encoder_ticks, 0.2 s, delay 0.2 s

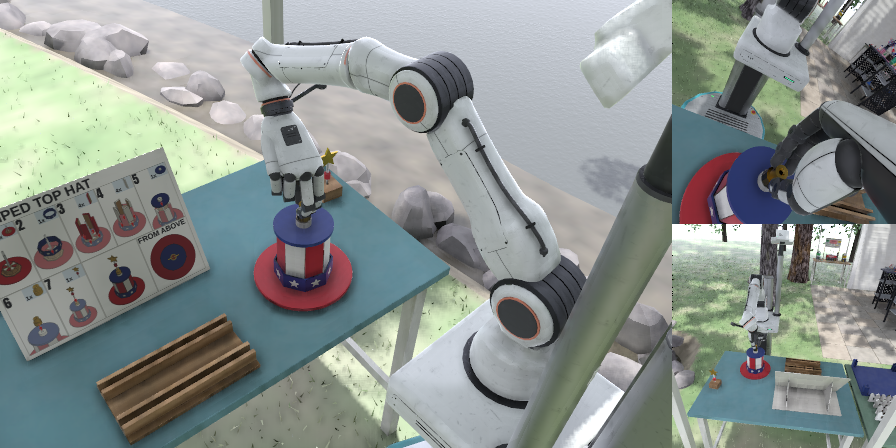R joints -2 41 71 -36 131 151, 582 42 1021, -1 -1 -100, -95 30 1, 12, tips 20 50 176, 33 83 178, 8 83 177, -14 61 79, -31 59 72. Torso joints 573. Base. Camera -168 661 1857, 53 -51 -68, -66 -75 4
2024,2519,2852,1639,3534,3770,12,20,50,176,33,83,178,8,83,177,-14,61,79,-31,59,72,573,0,0,2048

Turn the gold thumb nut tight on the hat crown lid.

1964,2511,2864,1481,3552,3522,17,20,48,176,34,86,178,8,86,177,-14,61,79,-31,59,73,573,0,0,2048
